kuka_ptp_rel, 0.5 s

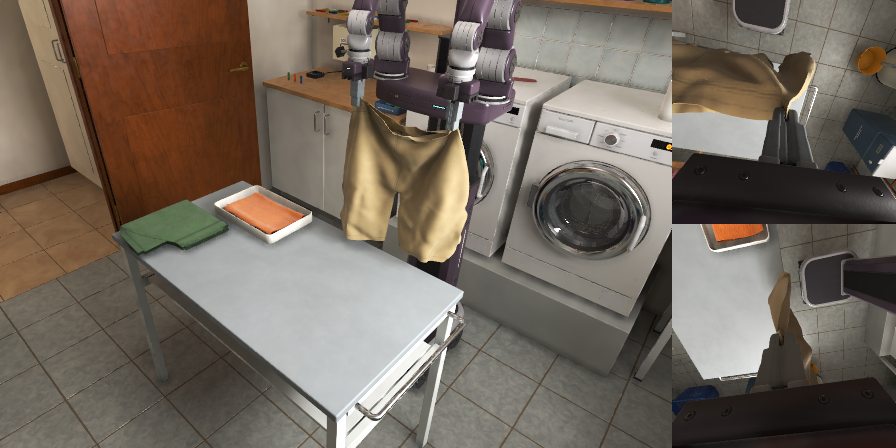R joints -17 21 -9 128 0 40 -73, 367 -95 1300, 0 0 -100, -100 0 0, 3. L joints 7 20 -13 135 0 39 -7, 359 227 1304, -1 0 -100, 0 100 0, 3. Torso joints 991. Base. Camera 1458 753 1727, -65 -55 -54, -65 76 2

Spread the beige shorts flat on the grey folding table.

R: PTP_REL {A1 0.11, A2 0.74, A3 -0.05, A4 -0.82, A5 0.04, A6 0.30, A7 -0.14}
R: GRIP(0.0)
L: PTP_REL {A1 0.01, A2 0.75, A3 0.00, A4 -0.82, A5 0.00, A6 0.23, A7 -0.02}
L: GRIP(5.4)
SET_base({forward -80.4, left 1.0, turn_left 0.08})
